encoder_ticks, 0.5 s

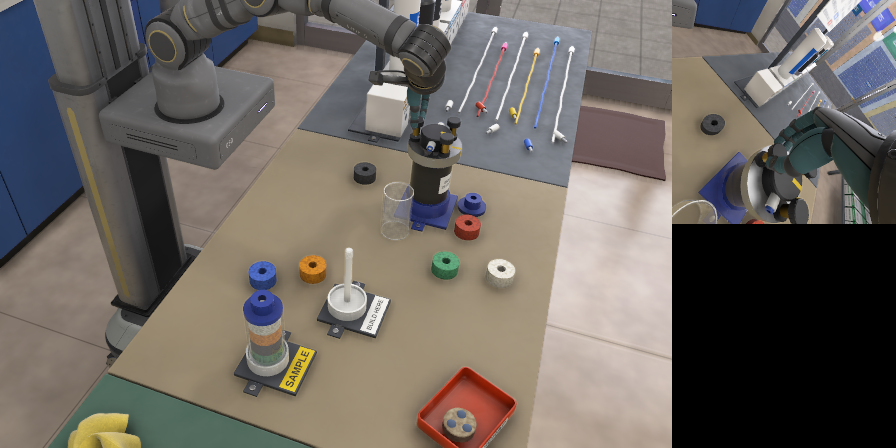R joints 4 51 -15 51 46 94 -114, 560 7 205, 0 0 -100, -11 99 0, 17, tips 13 23 105, 18 52 105, 3 53 105. Torso joints 520. Base. Camera 783 -994 830, -27 70 -66, 93 37 1
2089,2631,1879,2628,2571,3116,755,17,13,23,105,18,52,105,3,53,105,520,0,0,2048

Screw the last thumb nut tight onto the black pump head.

2046,2545,1824,2792,2630,2980,830,2,13,36,101,17,44,103,4,49,104,521,0,0,2048
